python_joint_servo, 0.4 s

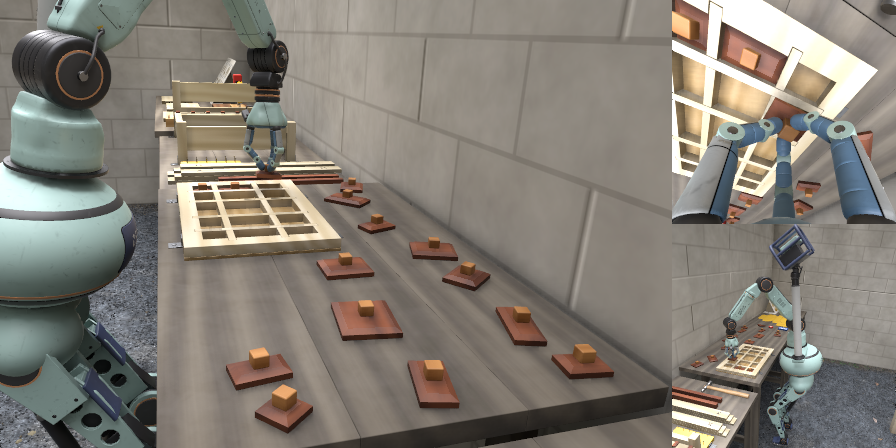R joints -35 29 109 -14 41 50, 364 243 88, -3 -11 -99, 100 -9 -2, 14, tips 0 -10 144, 15 8 145, -15 8 145. Torso joints 270. Base. Camera 129 -1072 388, 29 90 -32, 96 -29 4
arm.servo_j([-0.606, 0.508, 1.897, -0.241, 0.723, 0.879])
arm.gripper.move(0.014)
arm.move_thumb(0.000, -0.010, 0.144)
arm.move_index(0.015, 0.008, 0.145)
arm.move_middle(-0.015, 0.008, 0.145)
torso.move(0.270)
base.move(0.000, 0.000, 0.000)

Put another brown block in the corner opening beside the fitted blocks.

arm.servo_j([-0.655, 0.606, 1.785, -0.233, 0.745, 0.843])
arm.gripper.move(0.000)
arm.move_thumb(0.000, -0.010, 0.143)
arm.move_index(-0.005, 0.005, 0.135)
arm.move_middle(0.005, 0.005, 0.135)
